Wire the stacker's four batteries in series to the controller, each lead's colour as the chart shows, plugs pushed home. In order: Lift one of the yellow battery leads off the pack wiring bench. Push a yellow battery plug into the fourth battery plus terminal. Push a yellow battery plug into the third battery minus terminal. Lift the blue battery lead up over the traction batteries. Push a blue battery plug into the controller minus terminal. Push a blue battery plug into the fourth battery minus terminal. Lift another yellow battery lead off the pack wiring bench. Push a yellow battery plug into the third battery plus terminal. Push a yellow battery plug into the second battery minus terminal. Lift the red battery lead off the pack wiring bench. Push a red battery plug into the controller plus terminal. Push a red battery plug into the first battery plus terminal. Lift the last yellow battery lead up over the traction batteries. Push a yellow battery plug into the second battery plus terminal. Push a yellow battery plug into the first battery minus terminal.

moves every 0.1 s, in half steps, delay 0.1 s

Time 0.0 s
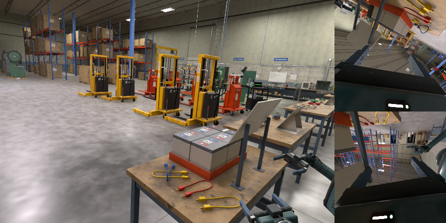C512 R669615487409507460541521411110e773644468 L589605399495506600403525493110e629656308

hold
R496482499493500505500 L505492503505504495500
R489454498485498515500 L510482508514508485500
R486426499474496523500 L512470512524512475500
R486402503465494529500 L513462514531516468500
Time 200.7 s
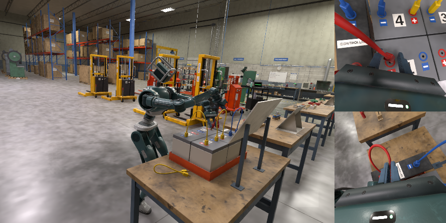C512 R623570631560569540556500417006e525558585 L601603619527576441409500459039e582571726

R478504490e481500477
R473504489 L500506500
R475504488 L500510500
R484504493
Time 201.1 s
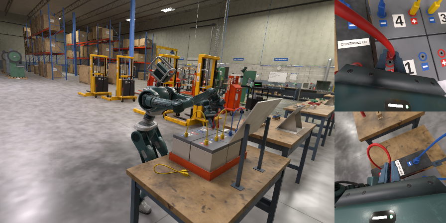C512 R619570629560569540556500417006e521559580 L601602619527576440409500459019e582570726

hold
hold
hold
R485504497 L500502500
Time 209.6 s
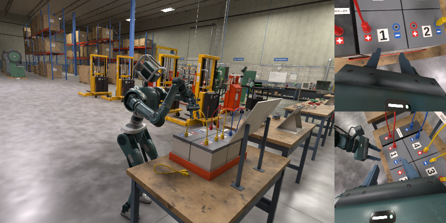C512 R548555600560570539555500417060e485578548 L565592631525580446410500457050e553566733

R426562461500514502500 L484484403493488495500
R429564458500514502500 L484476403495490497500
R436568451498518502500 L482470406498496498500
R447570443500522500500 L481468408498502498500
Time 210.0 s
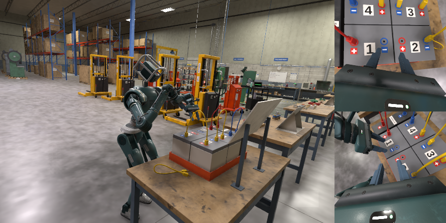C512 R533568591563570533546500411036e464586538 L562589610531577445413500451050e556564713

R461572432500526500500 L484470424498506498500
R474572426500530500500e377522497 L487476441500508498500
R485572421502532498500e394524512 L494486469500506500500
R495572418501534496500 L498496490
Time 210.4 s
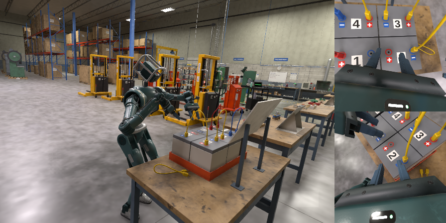C512 R524583577568570520528500404036e437592535 L558583594530577443412500453050e555561696

R504570414499536496500
R506568411499536496500
R500568413499534496500
R492568414499530496500
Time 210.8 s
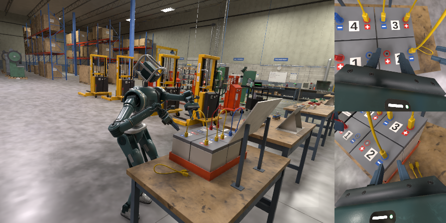C512 R524598560574567502503500400036e421598540 L558583592529577443411500454050e555560695

R478566417500524498500 L500500500
R463566422500518498500
R446562431500510498500e437530555
R434556441
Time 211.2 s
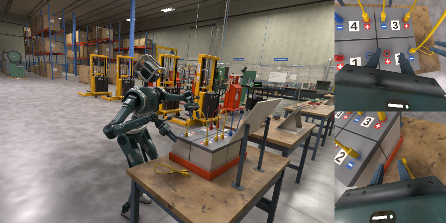C512 R520612542575566489486500401036e409604548 L558583592529577443411500454050e555560695

R423550449500496500500
R417546457500492500500
R413544459500488502500
R416542463498486502500
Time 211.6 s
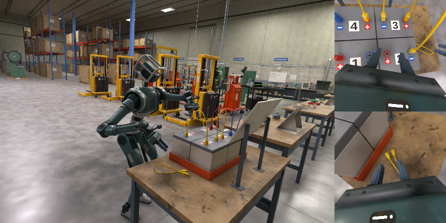C512 R504623530575565491488501401036e394606560 L558583592529577443411500454050e555560695

R429534469498488500500
R443528478500492500500
R467516488500496502500
hold
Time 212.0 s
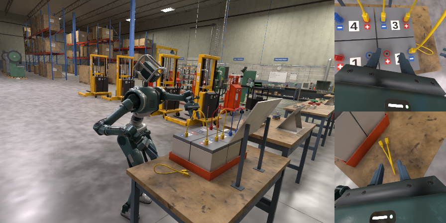C512 R489630524576565497496500400036e386606568 L558583592529577443411500454050e555560695

hold
hold
hold
hold
R513518502500496500500
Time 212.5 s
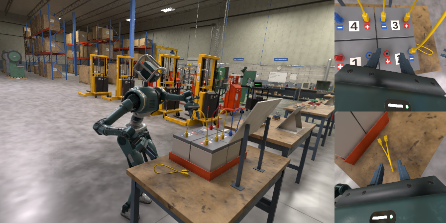C512 R488631523575566498497500400036e386605568 L558583592529577443411500454050e555560695

R525534503500492500500
R529540503500492500500
R527538503500494500500
R519536503500496500500
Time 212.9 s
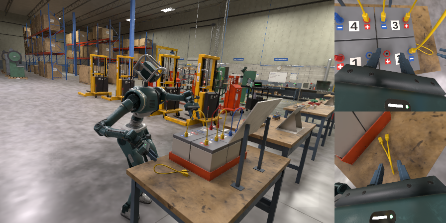C512 R492637524575566501501500400036e389607566 L558583592529577443411500454050e555560695

R513534502
R504528501
R500520500
hold
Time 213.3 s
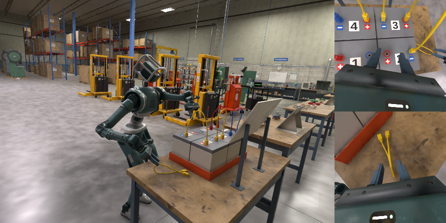C512 R495644524575566503503500400036e391609565 L558583592529577443411500454050e555560695

R500502500
hold
hold
R500500500500500500464
hold
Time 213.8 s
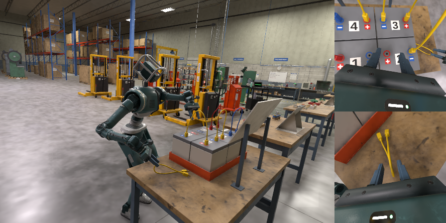C512 R495645524575566502503500400036e392609566 L558583592529577443411500454050e555560695

hold
hold
hold
hold
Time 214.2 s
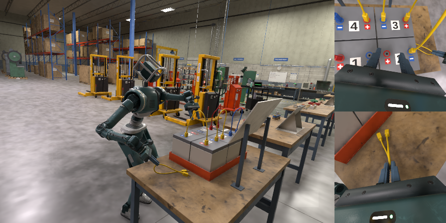C512 R495645524575566502503500400006e392609566 L558583592529577443411500454050e555560695

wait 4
R502494500
R506486501
R512474500
R518464499
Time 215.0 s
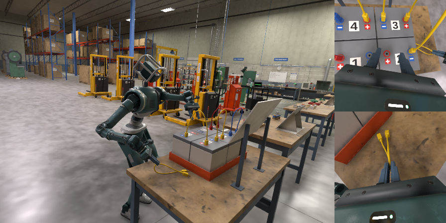C512 R495644524575566502503500400006e392609565 L558583592529577443411500454050e555560695

R528454499500500502500
R536444499
R549434499499500504500
R561428499499500504500
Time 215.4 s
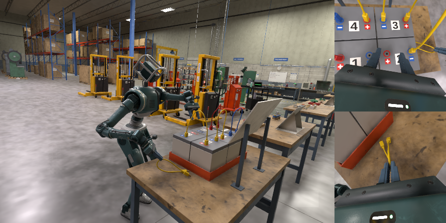C512 R500636524574567502503500400006e395606559 L558583592529577443411500454050e555560695

R575422498501498504500
R583420499501498504500
R575428498501500504500
R561438499499500504500e550428444
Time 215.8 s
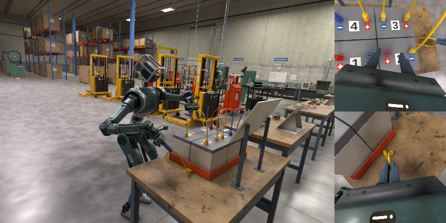C512 R516618524572570503504500400006e406596544 L558583592529577443411500454050e555560695

R553444498e549436456 Le500492502
R551440499500500502500e553454468
R549436501501500504500
R545430504501500504500
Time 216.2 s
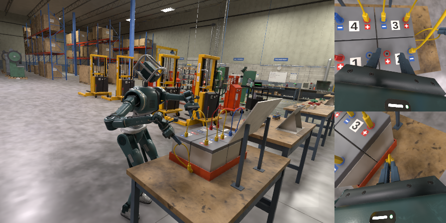C512 R528606523569572502503500400006e418583534 L558583592529577443411500454050e555559695

R539424511500502502500
R523416516498502502500
R501414524498502502500
R479414530500504502500
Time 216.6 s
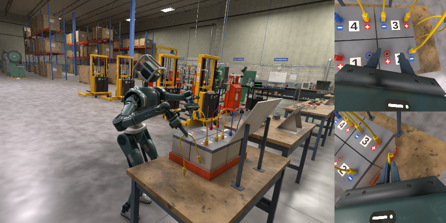C512 R535590525567575501502500400006e432583532 L558583592529577443411500454050e555559695

R454414539500504502500
R438414546500504500500
R425416555500506500500
R422418561502506500500
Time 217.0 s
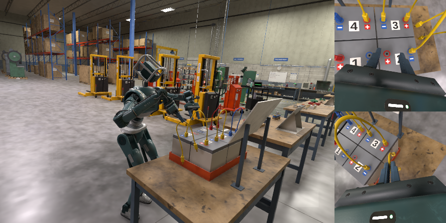C512 R529574532566575499499500400006e431576530 L558583592529577443411500454050e555559695

R427418565502504500500
R435416567502504500500
R449412565
R465410562
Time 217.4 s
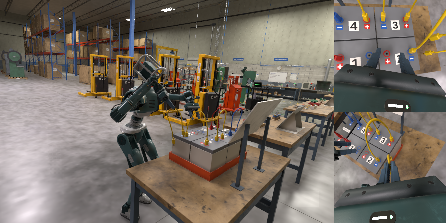C512 R511554546566575496494500400006e428568529 L558583592529577443411500454050e555559695

R480408555500500500500
R493408548e568424505
R502408544500500498500e532408508
R512402542499498496500e523400516
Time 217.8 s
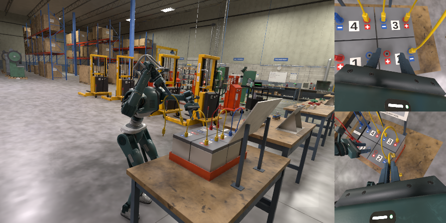C512 R506535558565575495493500400006e445557529 L558583592529577443411500454050e555559695

R523396545499496494500e529398525
R539394546499494494500e529398533
R553398545501492494500e524402540 L500500500
R565414541501488496500e518414543
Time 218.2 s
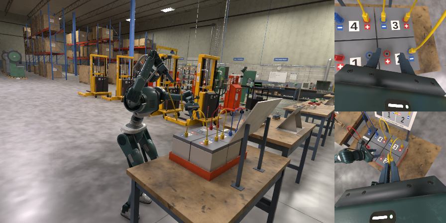C512 R511514567567574497495500400006e451535534 L558583592529577443411500454050e555559695

R572434535499486494500e516428542
R577460530499486494500e518452533
R580484528499484494500e533476524
R584514525499480496500e543502512
